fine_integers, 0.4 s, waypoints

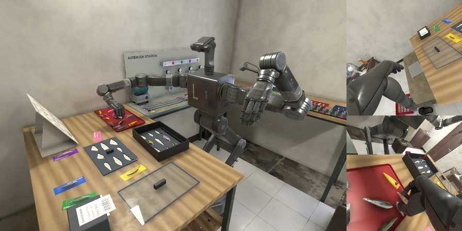R 524 -364 73, 0 1 -100, -51 86 1, 13, tips 15 27 124, 16 67 126, 6 43 74, -10 40 66, -21 39 60. L 351 491 330, 0 0 -100, -98 -17 0, 96, tips 15 12 123, 21 -106 124, 4 -106 125, -13 -107 122, -28 -104 102. Base. Camera 989 811 625, -58 -71 -41, -78 63 0
52433,-36440,7310,-8334,30231,188,1322,1494,2686,12447,1560,6666,12585,632,4349,7377,-998,4026,6638,-2150,3885,5977,35112,49074,33007,-24058,20192,-43,9600,1508,1200,12308,2108,-10568,12423,399,-10622,12529,-1253,-10688,12155,-2814,-10439,10221,0,0,0

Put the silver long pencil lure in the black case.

52889,-40856,6065,-11520,29241,-24,1314,1515,2710,12479,1553,6642,12583,602,4404,7361,-962,4045,6598,-2135,3892,5910,35170,49096,32958,-24066,20200,-52,9600,1508,1200,12308,2109,-10568,12423,399,-10622,12529,-1253,-10688,12155,-2814,-10439,10221,-4,4,2
